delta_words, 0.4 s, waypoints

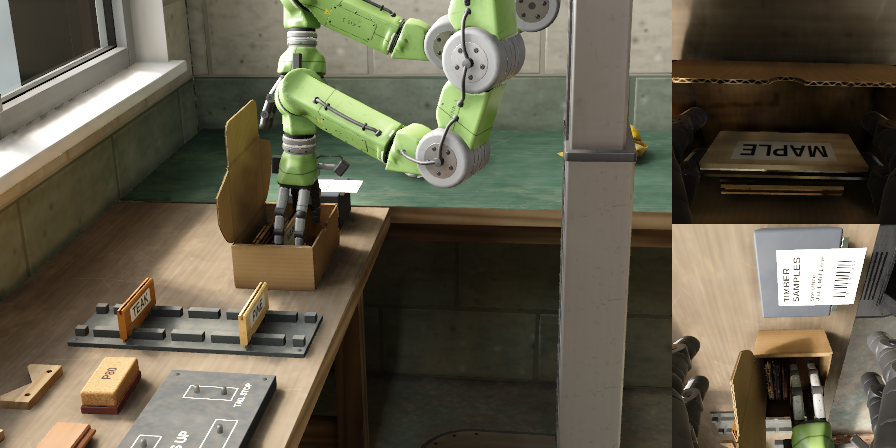R -92 530 2013, -5 97 -25, 98 0 -19, 126, tips 18 -74 147, 18 74 147, -18 74 147, -18 -74 147. L -101 670 1793, -7 100 2, -20 0 -98, 121, tips 18 69 147, 18 -69 147, -18 -70 146, -18 71 145. Base. Camera 745, -2 35 94, 100 5 0

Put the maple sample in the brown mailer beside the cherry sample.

R right 0r500500500 L down 24 away 1 tipaway 0t500500500i500500500m500521504r500479505 B500500500
